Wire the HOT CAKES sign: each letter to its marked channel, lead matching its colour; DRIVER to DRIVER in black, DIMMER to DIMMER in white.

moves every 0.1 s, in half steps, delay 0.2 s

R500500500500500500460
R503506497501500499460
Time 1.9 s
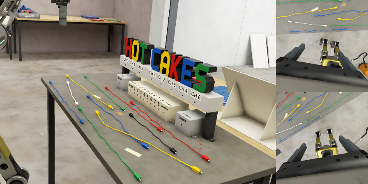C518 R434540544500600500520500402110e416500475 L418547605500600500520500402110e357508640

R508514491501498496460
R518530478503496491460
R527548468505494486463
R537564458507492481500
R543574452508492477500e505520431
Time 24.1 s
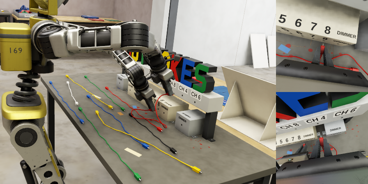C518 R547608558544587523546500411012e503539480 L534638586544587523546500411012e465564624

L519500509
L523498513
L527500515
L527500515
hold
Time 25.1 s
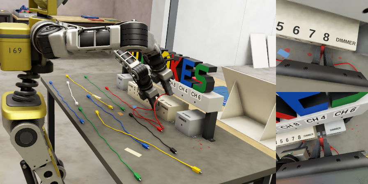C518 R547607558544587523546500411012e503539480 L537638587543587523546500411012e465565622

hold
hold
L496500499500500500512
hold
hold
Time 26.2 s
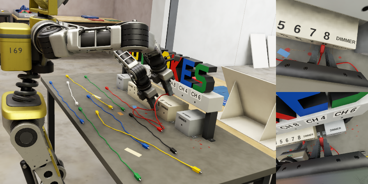C518 R547608558544587523546500411012e503538480 L536636587545586523546500411024e465563623

L456460480
R499500501 L443456479
R495500509 L435460491
R489500520 L431466509
R480500539 L432474534
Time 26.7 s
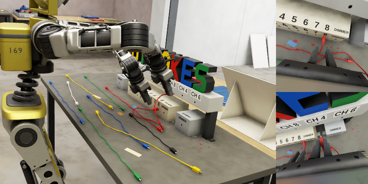C518 R547608559544587523546500411012e503538480 L523626583545586523546500411024e464555629

R472500553 L435480554
R465500566 L442488564
R467502573 L452492559
R478506567 L467494543
R493508554e507500554 L478498526
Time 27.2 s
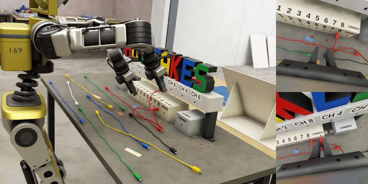C518 R540608574544587523546500411012e506538493 L507621595545586523546499411024e457549646

R508510538e504502540 L490498513
R516512524
R516510512 L500500500
R510504507
R506502503
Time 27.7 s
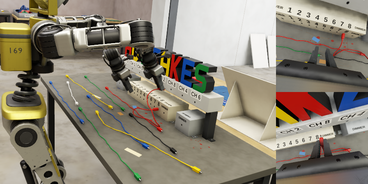C518 R541610583544587523546500411012e508539503 L504621599545586523546500411024e454549650

hold
hold
hold
R513502498
R524504498
R523504502
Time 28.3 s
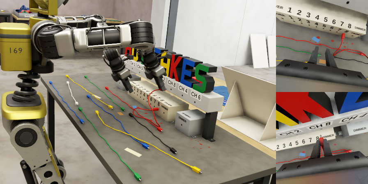C518 R542611583544587523546500411012e508540503 L504621599545586523546500411024e454549650

R517500508501500499500
R516498509
R517500508
R517500508
R523498511
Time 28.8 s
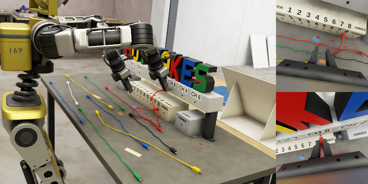C518 R547611584545586523546500411012e508541505 L504621599545586523546500411024e454549650

R526500513
R527500512
hold
hold
hold
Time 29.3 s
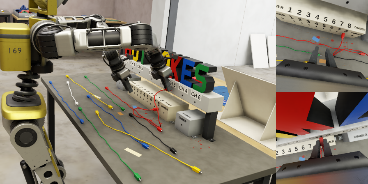C518 R549611585543588522546500411012e508542507 L504620599545586523546500411024e454549649

R509500503
R499500499
R497500497
hold
hold
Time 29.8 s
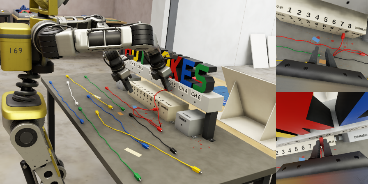C518 R549611585544586523546500411012e508542506 L504621599545586523546500411024e454549650

R497500497500500500512
hold
hold
R500500500
R500498500 L499500501500498500497
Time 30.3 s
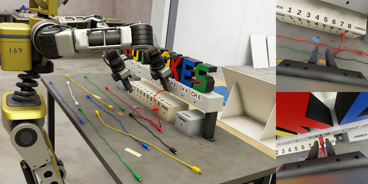C518 R549611585545586524547500412024e508542505 L504621599545586523546500411024e454549650

R496494499 L496500507500496500497
R490486496 L495502514500492500500
R477478487500504500500 L489502529500484500500
R461472477500510500500 L486502541500476500500
R440474465500518500500 L482502551500470500500
R428478457500526500497e491466478 L479504557499466501500
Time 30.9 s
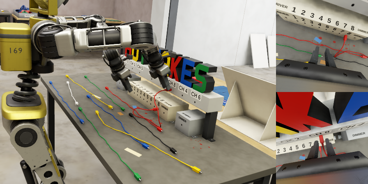C518 R545608583545586523545500410024e507538502 L502621604542586527554500416021e453549652

R434490454499530501500e492474485 L476504560500464500500
R449504455499534501500 L476504560501464501500
R472520460499536501500 L478504559501464501500
R492528465500538500500 L478502559500464500500
R505530472500538500500 L475500559500464500500
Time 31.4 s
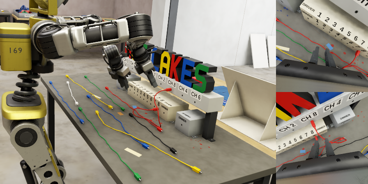C518 R529605572549586510520500402021e506534498 L497622619531587539578500437021e447550659

R509524476499538501500 L475500559500464500500
R512518478499540501500 L475500559500464500500
R512514481500540500500 L476500557500466500500
R512512484500538500500 L476500557501466501500
R512512484500538500500 L476500557501464501500
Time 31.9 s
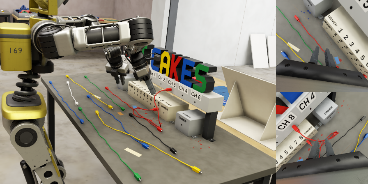C518 R531611565549587492484500401021e507538503 L490622635517587547594500466021e440550665

R509512484500540500500 L476502557500464500500
R509512484500540500500 L476506557500464500500
R509518484500538500500 L476510557500464500500
R508526483500538500500 L476516554500466500500
R507534481500538500500 L476522554500466500500
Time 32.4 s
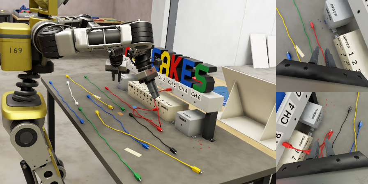C518 R534615560543587475449500414021e508541507 L484623651500587550600500499021e433552671

R505544483500538500500 L475528556500464500500
R504550484500538500500 L476530554500464500500
R504550482500538500500 L476528554500466500500
R504548479500534500500 L476528552500472500500
R506546476500528500500 L477530547500478500500
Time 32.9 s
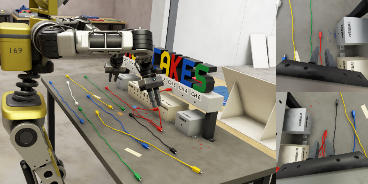C518 R536626556531587461422500437021e509550512 L477630665484587547595500532021e427556674

R508542474500520500500 L477528539501486501500
R509534473500512500500 L481524532503492500500
R508522477 L486518520
R505514483 L492510512
R504506493 L497504506
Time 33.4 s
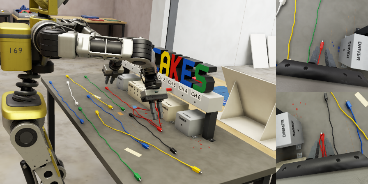C518 R537636550523587456411500454021e509556512 L472636676477586545589500546021e424558676

R503502497
hold
hold
hold
R504514496 L497512506
R507526493 L496526513500498500500
